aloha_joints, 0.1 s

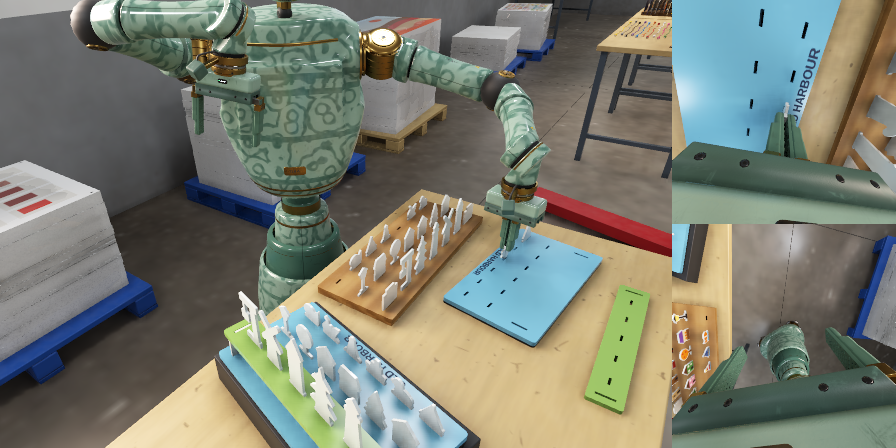R joints 124 24 -96 101 -112 122 -130, 438 -105 312, 2 -16 -99, -28 -95 15, 110. L joints 66 66 -67 81 109 -98 -2, 486 475 54, 0 0 -100, -72 -70 0, 3. Torso joints 320. Base. Camera 1323 88 627, -86 1 -52, 3 100 -3
[1.155, 1.151, -1.176, 1.422, 1.902, -1.718, -0.033, 0.03, 2.161, 0.426, -1.683, 1.770, -1.951, 2.134, -2.277, 1.00, 0.320, 0.000, 0.000, 0.000]

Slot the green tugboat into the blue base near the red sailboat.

[1.149, 1.147, -1.176, 1.419, 1.895, -1.709, -0.037, 0.00, 2.161, 0.426, -1.683, 1.770, -1.950, 2.134, -2.277, 1.00, 0.320, 0.000, 0.000, 0.000]
